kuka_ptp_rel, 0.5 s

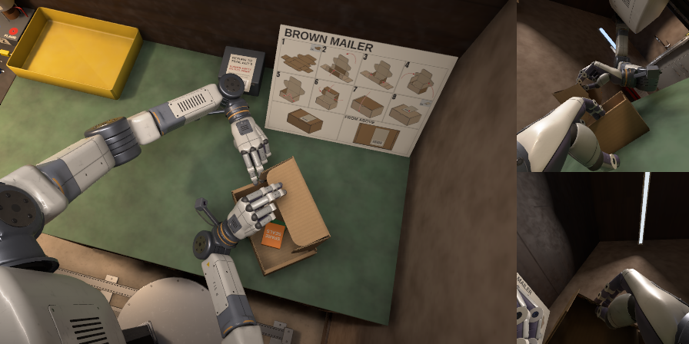R joints 41 -8 -103 63 -84 -98 112, 505 162 1073, 100 8 6, -6 -1 100, 0, tips 13 38 124, 22 51 126, 4 53 124, -10 43 56, -22 42 51. L joints 28 35 -18 52 117 -100 -105, 492 266 946, -4 -68 -73, 5 73 -68, 74, tips 15 -2 124, 23 -91 125, 6 -91 125, -10 -41 66, -22 -39 59. Torso joints 843. Base. Camera 357 -27 1871, 15 29 -94, 90 -43 1

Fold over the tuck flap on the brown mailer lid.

R: SET_thumb({thumb_x 0.6, thumb_y -0.9, thumb_z 0.9})
R: SET_middle({middle_x 0.6, middle_y -1.1, middle_z -0.4})
L: PTP_REL {A1 -0.03, A2 0.02, A3 0.02, A4 0.05, A5 0.02, A6 0.00, A7 0.02}
L: GRIP(59.1)
L: SET_index({index_x 0.3, index_y 0.2, index_z -1.2})
